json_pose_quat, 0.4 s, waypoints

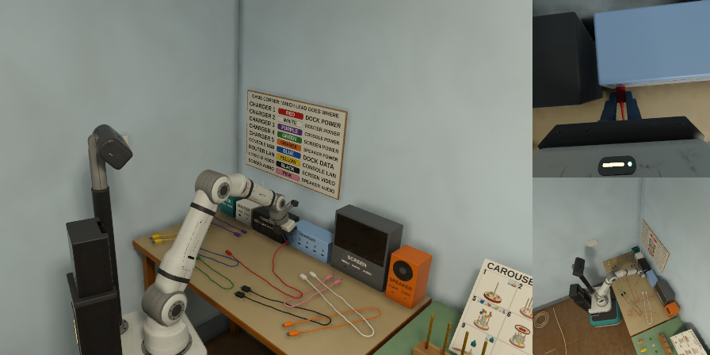R 668 227 44, 41 11 -90, 26 -97 0, 16. Base. Camera -265 -1194 970, 46 81 -36, 87 -49 3
{"arm": {"position": [0.668, 0.227, 0.044], "rotation": [0.030, -0.967, -0.127, -0.217], "gripper": 0.016}, "base": [0.000, 0.000, 0.000]}

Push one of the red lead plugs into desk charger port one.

{"arm": {"position": [0.666, 0.226, 0.044], "rotation": [0.030, -0.966, -0.127, -0.222], "gripper": 0.031}}
